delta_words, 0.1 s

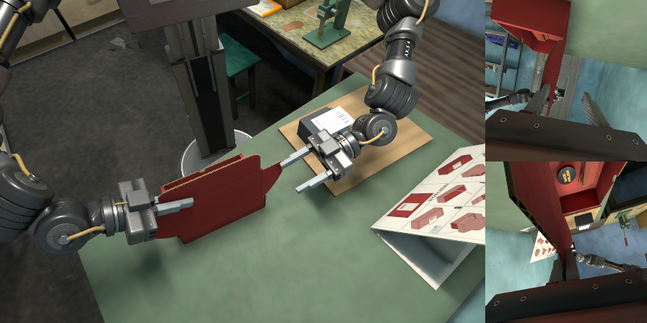R -142 494 225, 82 42 38, -42 0 91, 3. L 87 537 298, -88 26 -40, 42 0 -91, 61. Base. Camera 727, -4 84 54, 100 5 0

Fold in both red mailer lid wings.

R down 3 near 1 cw 1 close 2 L left 16 away 12 tipaway 0 open 1 B500500500
